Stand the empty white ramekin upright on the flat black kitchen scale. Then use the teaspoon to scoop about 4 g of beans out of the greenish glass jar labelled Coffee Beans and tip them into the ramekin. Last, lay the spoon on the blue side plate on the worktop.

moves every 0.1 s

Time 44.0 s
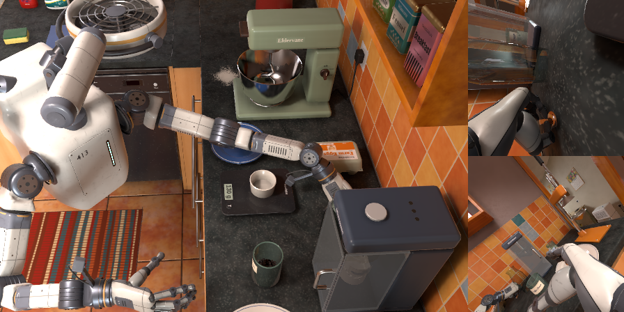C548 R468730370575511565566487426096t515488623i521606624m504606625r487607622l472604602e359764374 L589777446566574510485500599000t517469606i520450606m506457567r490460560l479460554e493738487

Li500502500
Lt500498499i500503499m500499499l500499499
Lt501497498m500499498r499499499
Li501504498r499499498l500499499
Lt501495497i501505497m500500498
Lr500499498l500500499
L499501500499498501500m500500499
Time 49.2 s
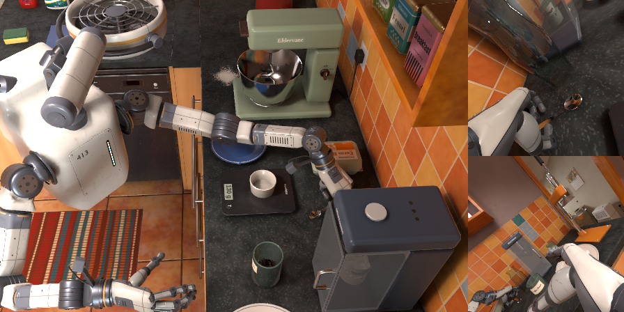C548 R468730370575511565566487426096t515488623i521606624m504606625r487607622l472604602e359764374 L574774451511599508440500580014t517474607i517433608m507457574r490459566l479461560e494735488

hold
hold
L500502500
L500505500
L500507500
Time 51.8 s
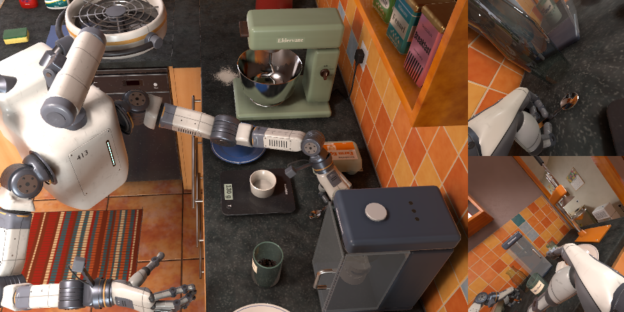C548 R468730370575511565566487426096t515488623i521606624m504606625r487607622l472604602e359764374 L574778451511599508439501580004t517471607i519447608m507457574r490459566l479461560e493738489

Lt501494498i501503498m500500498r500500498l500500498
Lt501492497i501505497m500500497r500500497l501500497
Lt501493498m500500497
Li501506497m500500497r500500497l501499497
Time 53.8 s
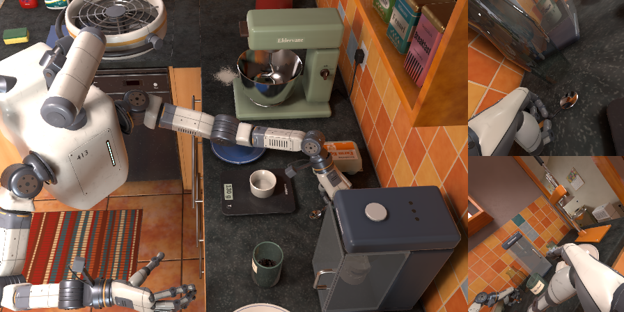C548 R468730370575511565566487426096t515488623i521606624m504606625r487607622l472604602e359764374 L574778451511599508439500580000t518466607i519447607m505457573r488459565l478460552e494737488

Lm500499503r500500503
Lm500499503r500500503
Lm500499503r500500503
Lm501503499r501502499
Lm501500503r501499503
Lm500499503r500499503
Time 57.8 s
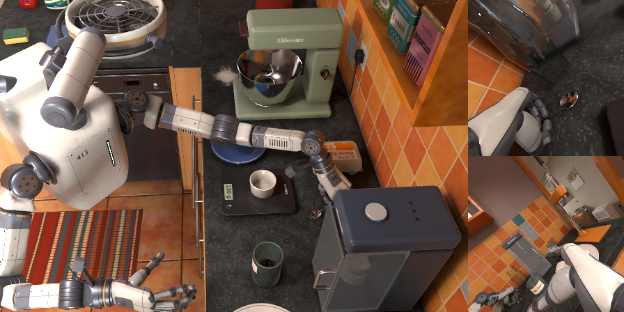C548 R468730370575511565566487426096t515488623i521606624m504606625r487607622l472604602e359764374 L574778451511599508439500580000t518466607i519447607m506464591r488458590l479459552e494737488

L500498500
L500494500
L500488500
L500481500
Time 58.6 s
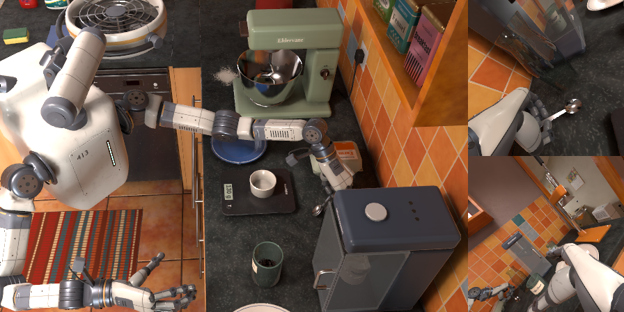C548 R468730370575511565566487426096t515488623i521606624m504606625r487607622l472604602e359764374 L573764451511599508439500579000t518467608i519448607m506464591r488458590l479459552e495733489

L480478505499492501500
L472483506498489501500
L465486507497486502500
L461488509497485503500
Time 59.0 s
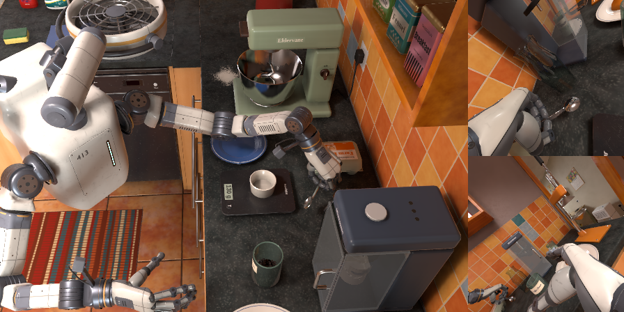C548 R468730370575511565566487426096t515488623i521606624m504606625r487607622l472604602e359764374 L561756454509599507427502568000t518467608i520450605m506464591r488458590l479459552e493743498

L459488510497484503500
L459488510497484502500
L459488509497484502500m500500502r500503500
L459488510497484503500e496505512
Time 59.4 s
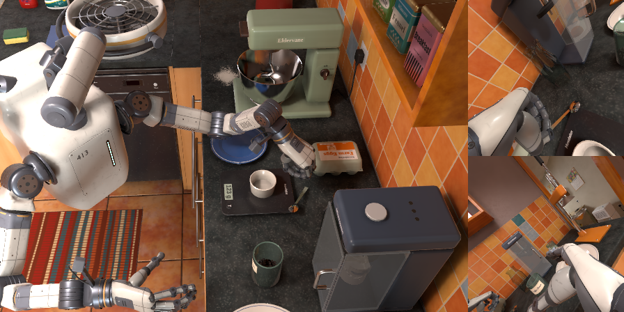C548 R468730370575511565566487426096t515488623i521606624m504606625r487607622l472604602e359764374 L543750458506600504413503549000t518465606i520452604m506464591r488459590l479459552e489749506

L465490509498486503500m500500502e499497514
L482496504m500500502r501503500e500496510
L496500501500498502500
Lm500500502r501503500
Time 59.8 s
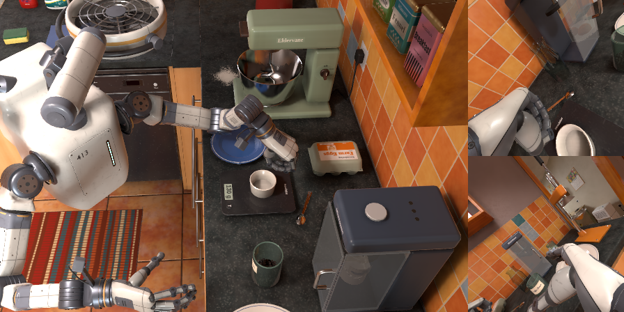C548 R468730370575511565566487426096t515488623i521606624m504606625r487607622l472604602e359764374 L534748460503600503407502537000t518465606i520452604m506465594r489462590l479459552e489749510

Lm500500502r501503500
L500500500500500500500r501502500
Lm500500502r501501501
R501499501502500500500 Lm500500502r500500502
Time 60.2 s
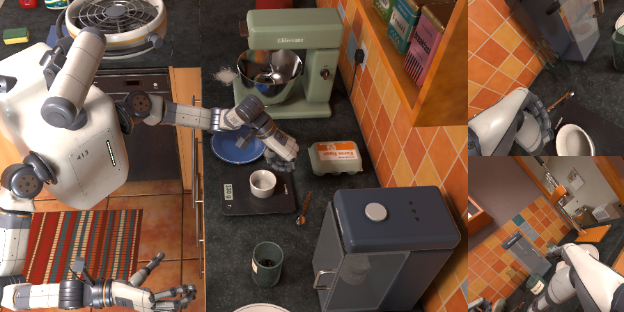C548 R468730370575511565566487426096t515488623i521606624m504606625r487607622l472604602e359764374 L534748460503600502407501537000t518465606i520452604m506465596r490465591l479459552e489749510

R501497501504499499500
R502494502507499498500 Lm500500502r500500502
R502492503510499497500e501499499
R502490504513498497500e501498499 Lm500499502r500500502
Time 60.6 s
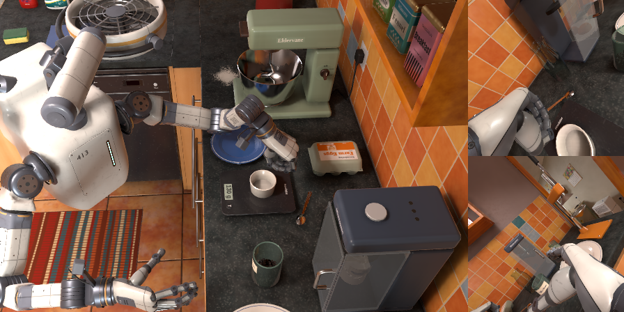C548 R469727371575502566566493426096t515488623i521606624m504606625r487607622l472604602e360764374 L534748460503600503407501537000t518465606i520452604m506465597r490465593l479459552e489749510

R503488503516498496500e503500499 Lm499499502r500500502
R504487503519497495500e505501500
R504485504521496495500e505500500 Lm500499502r500500502
R504484503524495495500e506500499 Lm500500502
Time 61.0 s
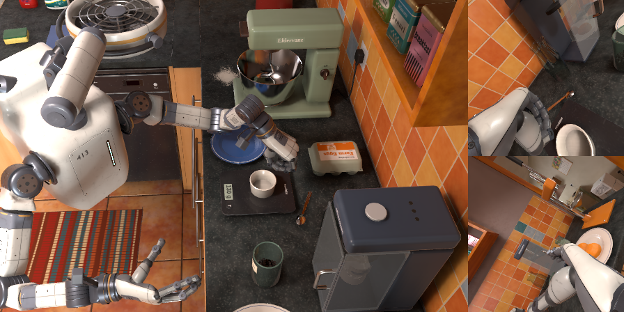C548 R470721373571479567570509429096t515488623i521606624m504606625r487607622l472604602e362764374 L534748460503600503407501537000t518465606i520452604m505465599r490465595l479459552e489748510

R504483502527495495500e506500499 Lr500500502
R504482501530494495500e507500500 Lr500500502
R503481501532492495500e507500500
R504483499534491495500e508500499 Lr500499502
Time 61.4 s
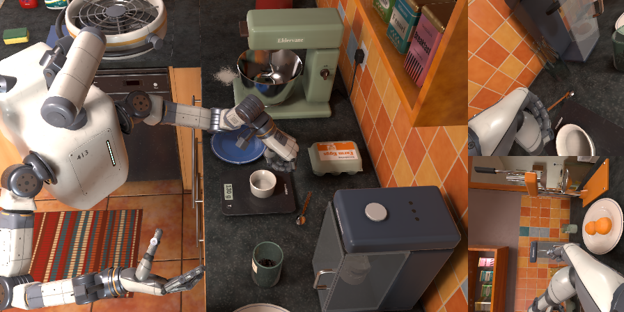C548 R471713373563450559577529443096t515488623i521606624m504606625r487607622l472604602e365764374 L534748460503600503407501537000t518465606i520452604m505465600r490465598l479459552e489748510

R505483497536490495500e509500499 Lr500499502
R505485495537489495500e509499500
R505486494539488495500e509499500 Lr500500502
R506489494541486495500
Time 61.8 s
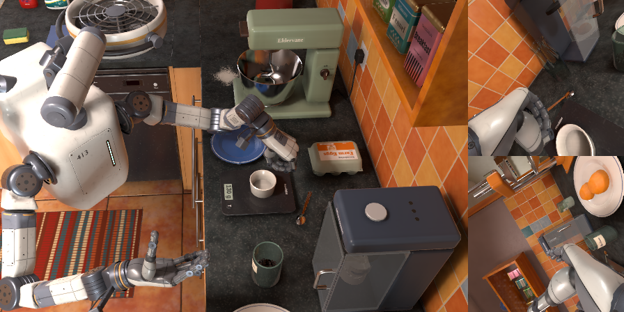C548 R473703370549417526587547484096t515488623i521606624m504606625r487607622l472604602e369764373 L534748460503600503407501537000t518465606i520452604m505465600r490464600l479459552e489748510

R507492493543485496500 Lr500500502
R508494492545484496500 Lr500499502
R509497492545483496500 Lr500499502
R512501493546482496500 Lr500499502
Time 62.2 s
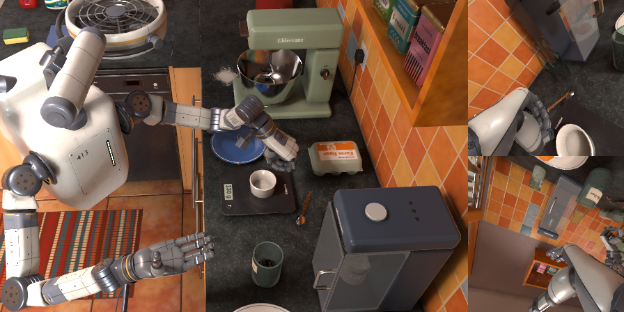C548 R476700365543413478587535535096t515488623i521606624m504606625r487607622l472604602e373762373 L534748460503600503407502537000t518465606i520452604m505465600r490463603l479459552e489748510

R514505494547481496500e513500501
R514508496547481495500e512498500
R515510498547481495500e511497500
R516511501548481495500e511496500
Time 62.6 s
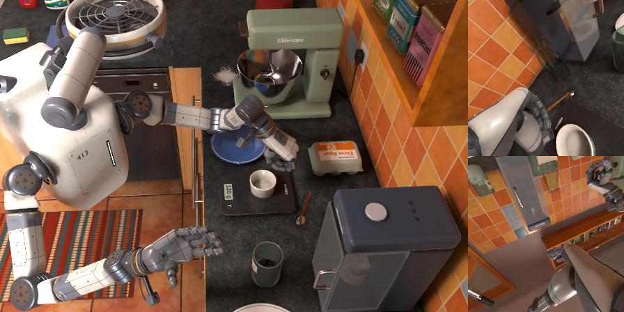C548 R483705361551441437572490568096t515488623i521606624m504606625r487607622l472604602e379762373 L534748460503600503407502537000t518465606i520452604m505465600r490463604l479459552e489748510

R517514503548481496500e511496500
R517516505547482496500e511496500
R517517508547483495500e511496500
R516517510547484495500e511496500
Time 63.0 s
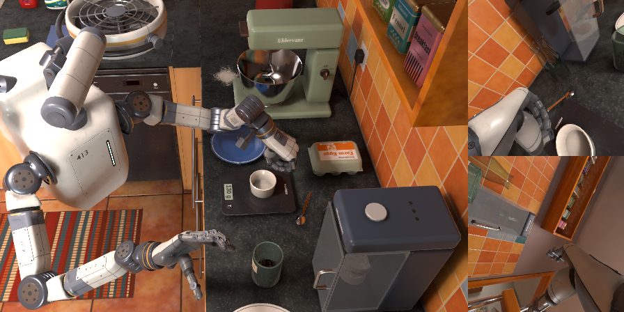C548 R491713363569489428551437558096t515488623i521606624m504606625r487607622l472604602e384760373 L534748460503600503407502537000t518465606i520452604m505465600r490463604l479459552e489749510

R516517512546486495500e511495500
R515518514546487495500e511495500
R514517515544488495500e510495500
R513517515543490496500e510495501
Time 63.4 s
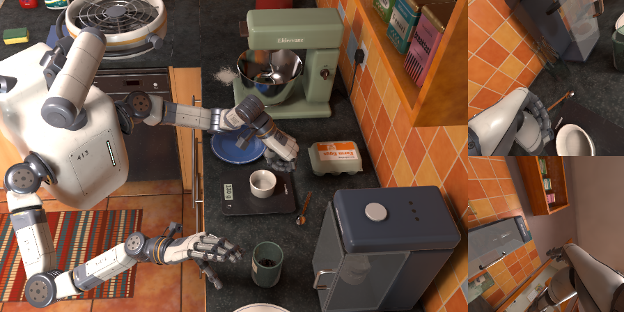C548 R497722369581524446539410518096t515488623i521606624m504606625r487607622l472604602e389758373 L534748460503600502407502537000t518465606i520452604m505465600r490463604l479459552e489749510

R512516515542492497500e510494501
R510516515540494497500e509494500
R509516514538496497500e509494500
R508516513537498497500e509495501
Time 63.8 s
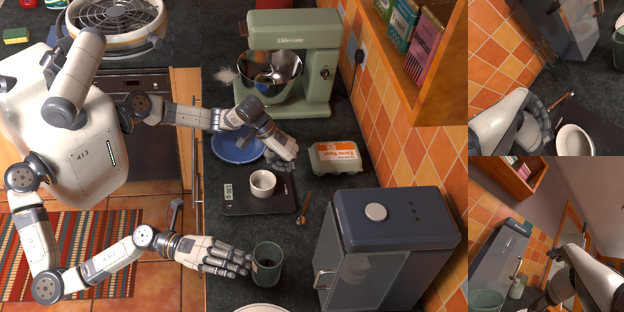C548 R503731377587545481535416459096t515488623i521606624m504606625r487607622l472604602e393756374 L534748460503600503407502537000t518465606i520452604m505465600r490463604l479459552e489749510

R507514512535499498500e508495501
R505514512532500498500e508495501
R504513510529502498500e507495501
R503513509527503499500e507495501
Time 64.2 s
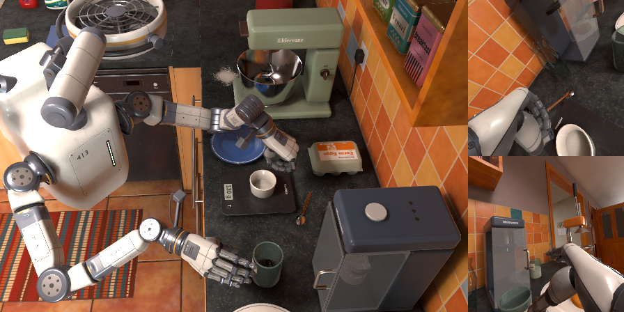C548 R506737383589546504532444424096t515488623i521606624m504606625r487607622l472604602e396754374 L534748460503600503407501537000t518465606i520452604m505465600r490463604l479459552e489748510

R503512509525503499500e507495501
R502512507523503499500e506496501
R501511506520504500500e505496501
R500509505517504500500e505496501
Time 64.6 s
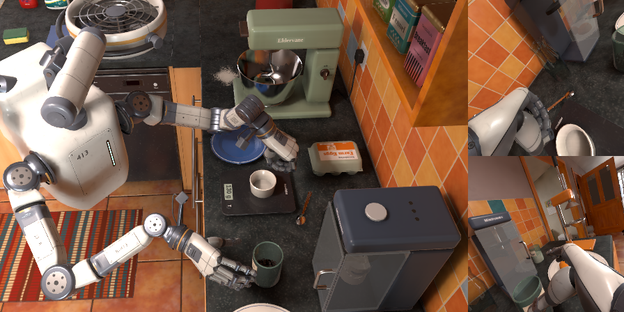C548 R506742387590542515527474407096t515488623i521606624m504606625r487607622l472604602e399752375 L534748460503600503407501537000t518465606i520452604m505465600r490463604l479459552e489748510

R500508505515504500500e504497500
R500508504513504500500e504497500
R500507503511503500500e503498501
R499505502508502500500e502498501
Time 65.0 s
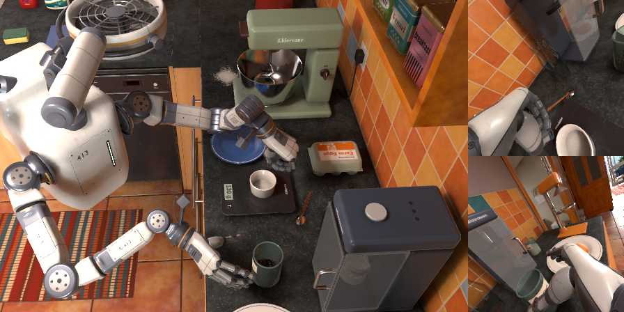C548 R507745389591538518522494403096t515488623i521606624m504606625r487607622l472604602e400751375 L534748460503600503407501537000t518465606i520452604m505465600r490463604l479459552e489749510

R499504501506502501500e502498500
R500502501e502499500
R500501500502501500500e501499500
hold
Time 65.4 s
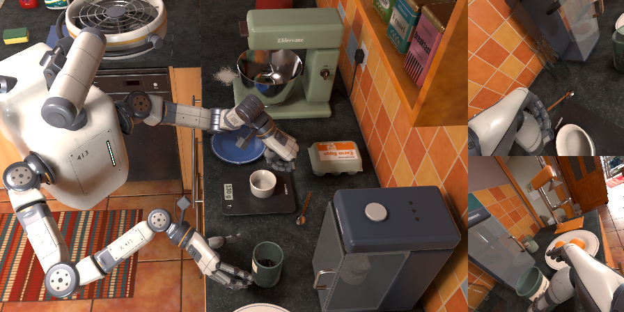C548 R506747389591537518520500402096t515488623i521606624m504606625r487607622l472604602e401750375 L534748460503600502407502537000t518465606i520452604m505465600r490463604l479459552e489749510

R500500500500500500500
hold
hold
R497499497 L503502499t499507501i497482504m501495479r500503476l500501506
R493498493 L508504498500501500500i497481504m501492475r500497462e501496504
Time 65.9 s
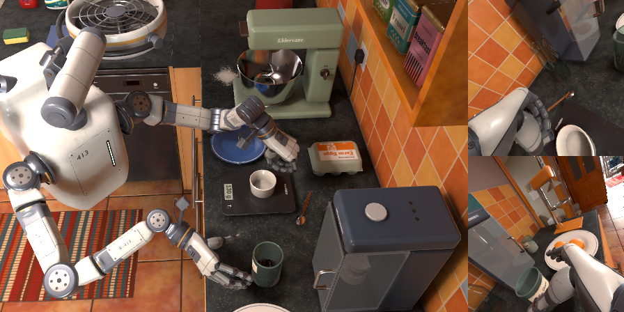C548 R505746388591537518520500402096t515488623i521606624m504606625r487607622l472604602e400750375 L535749460503600502407501537000t518467606i519444606m506464587r491466590l479460555e489749510

R488498488 L515508496500502501500t499508502e501494506
R483496484 L521512495499503501500t500503500l500500503e501496501
R476495477 L526515493499503501500
R472494472 L528517492499503500500
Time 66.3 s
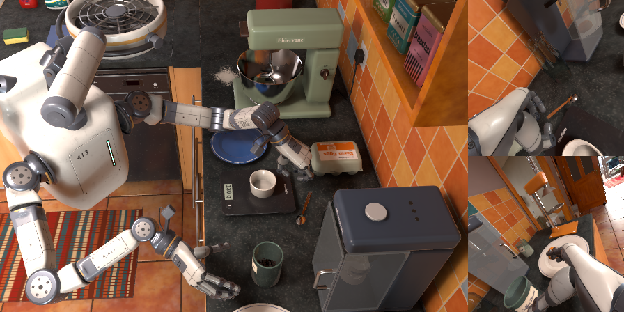C548 R497744380591537518520500402096t515488623i521606624m504606625r487607622l472604602e392750370 L545754457501600502409500541012t517472606i517434608m506457575r490460566l479461559e490747510

R469493469 L526519493499503500500m500499500
R468493469e460489485 L522521494499503500500
R469493470e460487487 L518522495499503500500
R471493472e462487491 L513523496
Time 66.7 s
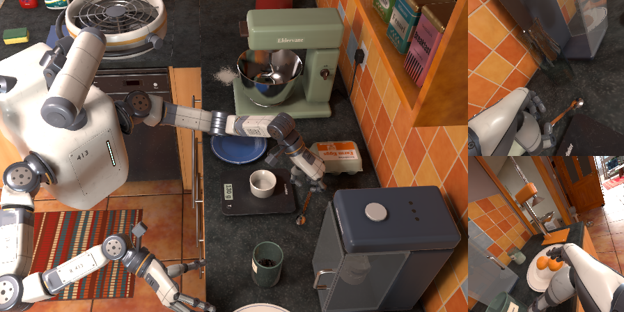C548 R483742367591537518520500402096t515488623i521606624m504606625r487607622l472604602e375746364 L554763455500600500411500545012t518472606i517433608m506456575r490460566l479461559e490748506

R475494476 L510522497
R480495480 L507521498500501500500
R487497486 L505518499
R492498492 L503513499
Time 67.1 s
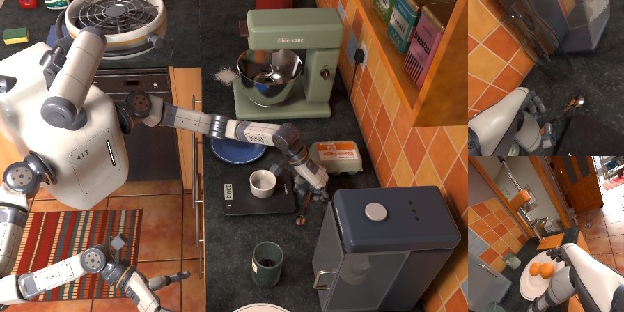C548 R475740359591537518520500402096t515488623i521606624m504606625r487607622l472604602e363742362 L557772454500600500411499546012t518472606i517433608m506456575r490460566l479461559e489750505

R496500496 L501509500
R499500499 L500505500
L500501500
L500500500
hold
R500500500
hold
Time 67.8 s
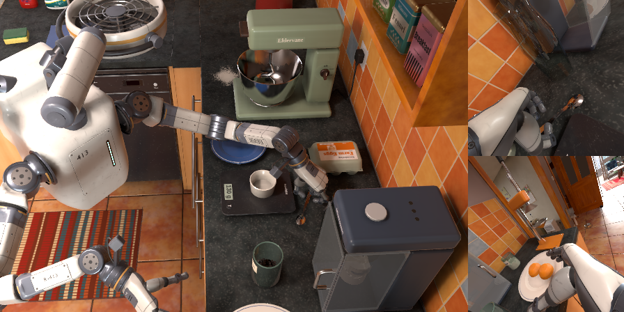C548 R475740358591537518520500402096t515488623i521606624m504606625r487607622l472604602e362741362 L557774454500600500411500546012t518472606i517433608m506456575r490460566l479461559e488752506

L502503500
L503506500
L502508500
L501508500
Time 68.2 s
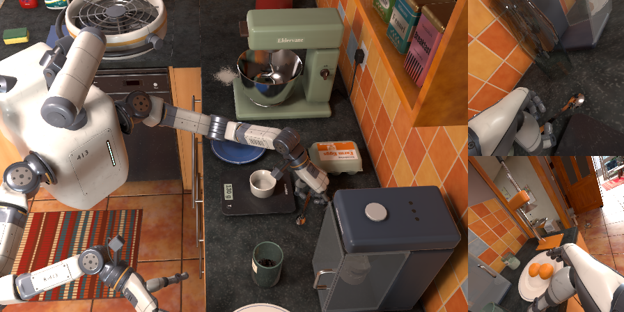C548 R475740358591537518520500402096t515488623i521606624m504606625r487607622l472604602e362741362 L558776454500600500411500546012t518472606i517433608m506456575r490460566l479461559e488752505

L500507500
L500506500
L500505500
L500504500
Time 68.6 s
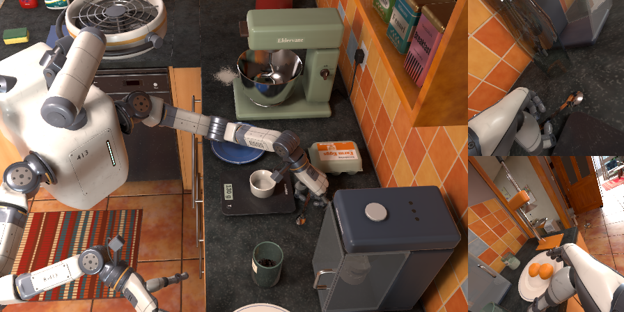C548 R475740358591537518520500402096t515488623i521606624m504606625r487607622l472604602e362741362 L558778454500600500411500546012t518472606i517434607m506456575r490460566l479461559e488753506

hold
L499503500500500500500
hold
Li500500501
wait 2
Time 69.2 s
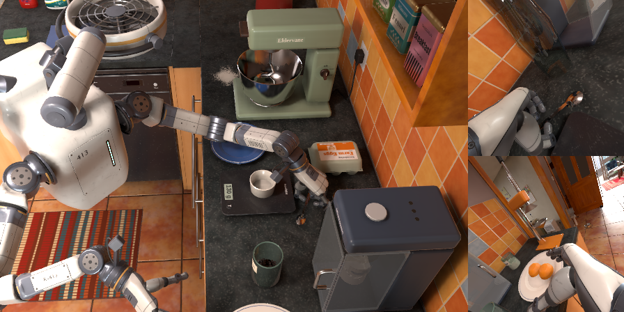C548 R475740358591537518520500402096t515488623i521606624m504606625r487607622l472604602e362741362 L558778454501600500411501546012t517472606i517434607m506456575r490460566l479461559e487753506

Lt500495500i500504501
hold
L500502500i500504500
Li500505500
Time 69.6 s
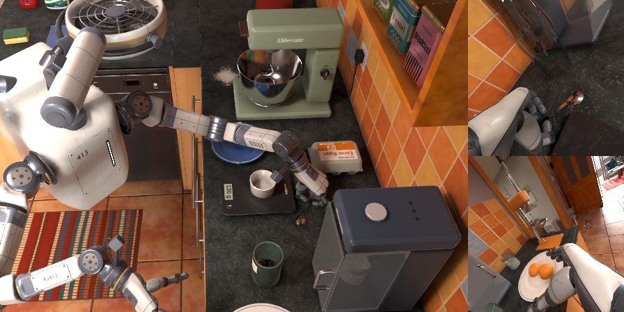C548 R475740358591537518520500402096t515488623i521606624m504606625r487607622l472604602e362741362 L558778454501600500411501546006t517468606i518437607m506456575r490460566l479461559e487753506

Lt500499500
Lt500503500i500504500
Lt500504500i500504501
Li500504501
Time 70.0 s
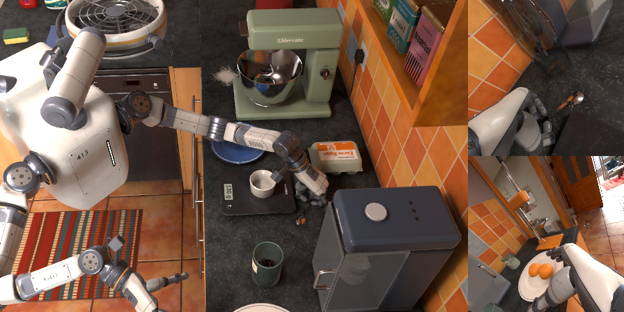C548 R475740358591537518520500402096t515488623i521606624m504606625r487607622l472604602e362741362 L558778454501600500411501546006t517470606i518442607m506456575r490460566l479461559e487753506

Li500504501
Li501505500
L499502501i501505500
Lt500498500i500501500m500500499
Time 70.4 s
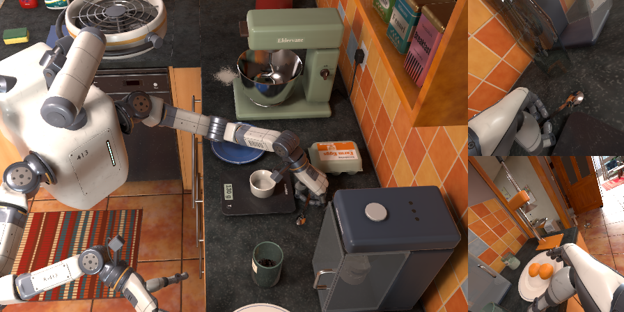C548 R475740358591537518520500402096t515488623i521606624m504606625r487607622l472604602e362741362 L558778454500600500411500546004t517471606i519447607m506456575r490460566l479461559e487753506

Lt500494498i500502498m500500497r500500498l500500499
Lt501491497i501504497r500500497l501500497
Lt500496499i500503499m500500497r500500497
Li501504498m500500497r500500497
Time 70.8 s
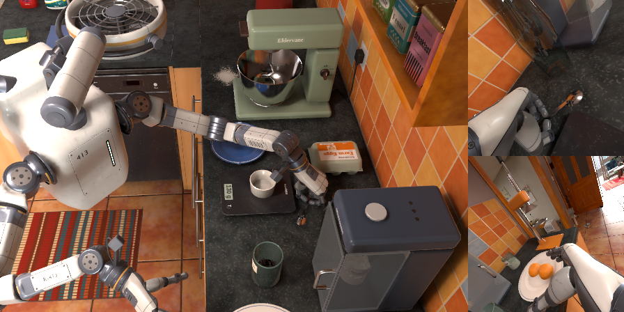C548 R475739358591537518520500402096t515488623i521606624m504606625r487607622l472604602e362741362 L558778454500600500411500546000t518466606i519446608m507456571r490460563l479460556e487753506

Lt500500499m500500497r500500497l500500498
Lm500500497
Lr500499498l500499499
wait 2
Lt499499500m499500502r499500503
Lm499500503
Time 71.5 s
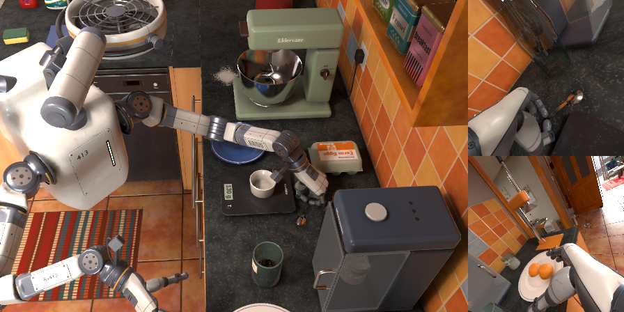C548 R475740358591537518520500402096t515488623i521606624m504606625r487607622l472604602e362741362 L558778454500600500411500546001t518467605i520447607m506456569r490459562l479459555e487753506

hold
Lm500500503r499500503
Lm500500503r499500503
Lm500499503r499500503
Lm499499503r499500503
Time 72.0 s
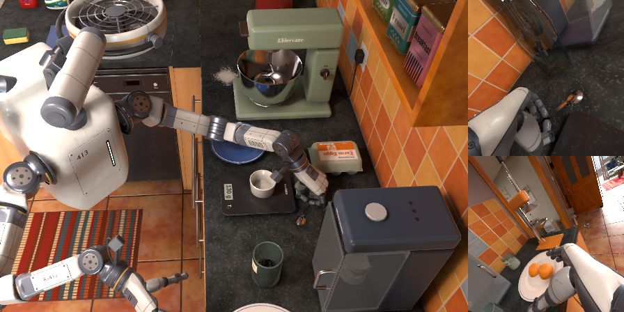C548 R475740358591537518520500402096t515488623i521606624m504606625r487607622l472604602e362741362 L558778454500600500411500546001t518467606i520447607m506456573r489460566l478459555e487753506

Lm499499503r499500503
Lm500499503r500500503
Lm500499503r500500503
Lm500499503r500499503
Lm500499503r500499503
Lm500503500r501502499
Lm501501501r501499503
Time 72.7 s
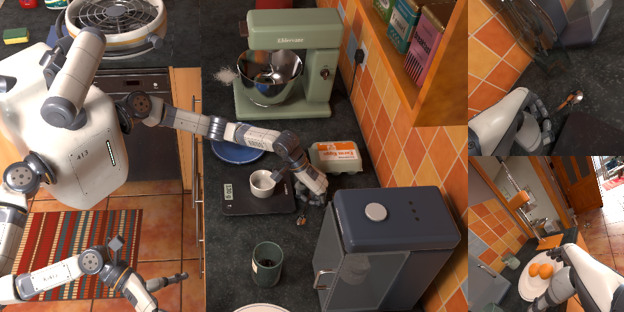C548 R475740358591537518520500402096t515488623i521606624m504606625r487607622l472604602e362741362 L558778454500600500411500546001t518467606i520447607m505455579r489460571l478459555e487753506

Lm500499503r500499503
Lm500499503r499499503
Lm499499503r499499503
Lm500499503r499499503
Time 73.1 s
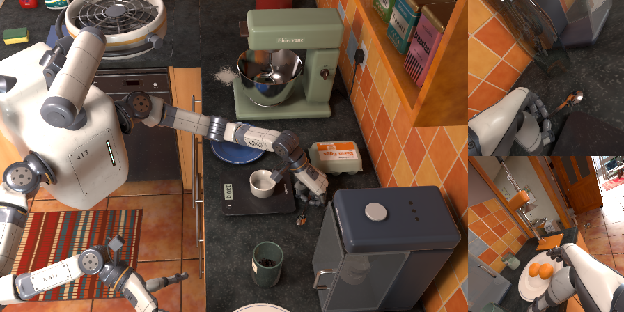C548 R475740358591537518520500402096t515488623i521606624m504606625r487607622l472604602e362741362 L558778454500600500411500546001t518467606i520447607m505455582r489459574l479459555e487753506

Lm500498503r500499503
Lm500498503r500499503
Lm500498503r500499503
Lm500498503r500499503
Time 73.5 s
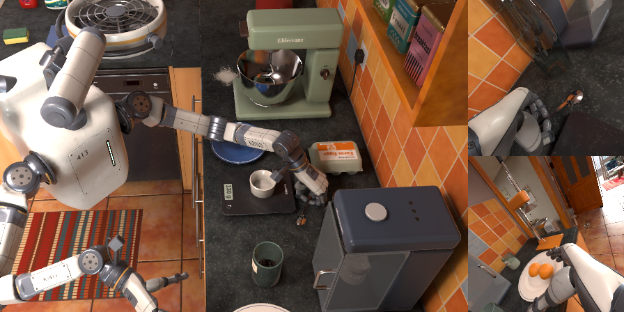C548 R475740358591537518520500402096t515488623i521606624m504606625r487607622l472604602e362741362 L558778454500600500411500546002t518467606i520447607m505453586r488458578l479459555e487753506

Lt500499499m500498503r500499503
Lm500498503r500498503
Lm500498503r500498503
Lt500499500m500503500r501502500
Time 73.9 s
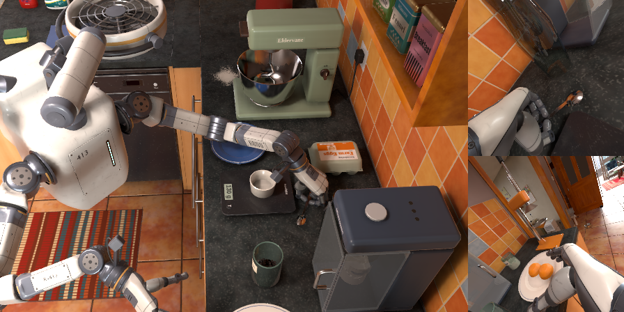C548 R475740358591537518520500402096t515488623i521606624m504606625r487607622l472604602e362741362 L558778454500600500411500546003t518467605i520447607m505451589r488456582l479459555e487753506

Lm500503500r501501502
Lm500503500r500498503
Lm500503500r499498503
Lr499498503
